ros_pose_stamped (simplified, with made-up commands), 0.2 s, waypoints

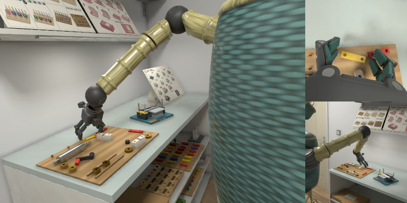R 817 153 40, 55 3 -83, 6 -100 0, 92. Base. Camera -102 480 395, 76 -60 -24, -63 -77 -7
pose: {position: {x: 0.8169, y: 0.1526, z: 0.0401}, orientation: {x: -0.957, y: -0.028, z: -0.289, w: 0.007}}
gripper: {position: 0.0923}
base: {forward: 0.0000, left: 0.0000, turn_left: 0.000}

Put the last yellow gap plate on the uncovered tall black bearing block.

pose: {position: {x: 0.8154, y: 0.1539, z: 0.0341}, orientation: {x: -0.956, y: -0.033, z: -0.293, w: 0.006}}
gripper: {position: 0.0523}
